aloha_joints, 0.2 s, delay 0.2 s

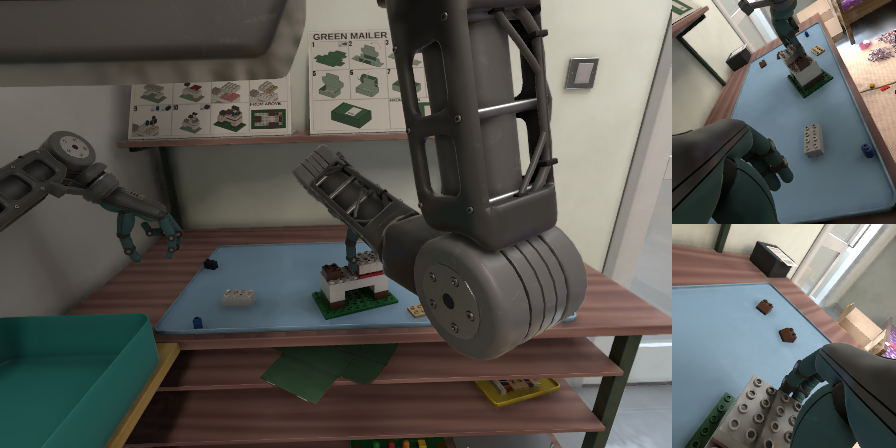R joints -16 12 -19 119 -31 -101 89, 355 -271 95, 2 0 -100, 29 -96 0, 57, tips 16 11 124, 25 83 125, 7 83 125, -11 43 56. L joints -9 8 -1 116 42 -90 -62, 381 164 127, 0 0 -100, -30 95 0, 43, tips 15 -18 124, 24 -76 125, 7 -76 125, -10 -40 66. Torso joints 479. Base. Camera -257 -168 399, 94 -5 -34, -7 -100 -3
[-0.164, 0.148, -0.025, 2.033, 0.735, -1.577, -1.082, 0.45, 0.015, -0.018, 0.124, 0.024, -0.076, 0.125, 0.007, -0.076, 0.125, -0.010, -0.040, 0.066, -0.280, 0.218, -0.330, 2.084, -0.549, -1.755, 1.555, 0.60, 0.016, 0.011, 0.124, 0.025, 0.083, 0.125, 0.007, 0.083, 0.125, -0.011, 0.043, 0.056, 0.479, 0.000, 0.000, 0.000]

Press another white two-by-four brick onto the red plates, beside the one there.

[-0.169, 0.150, -0.022, 2.040, 0.737, -1.581, -1.080, 0.45, 0.015, -0.018, 0.124, 0.023, -0.076, 0.125, 0.007, -0.076, 0.125, -0.010, -0.040, 0.066, -0.300, 0.218, -0.334, 2.058, -0.549, -1.733, 1.573, 0.44, 0.018, 0.047, 0.116, 0.023, 0.065, 0.124, 0.006, 0.066, 0.122, -0.011, 0.043, 0.056, 0.478, 0.000, 0.000, 0.000]
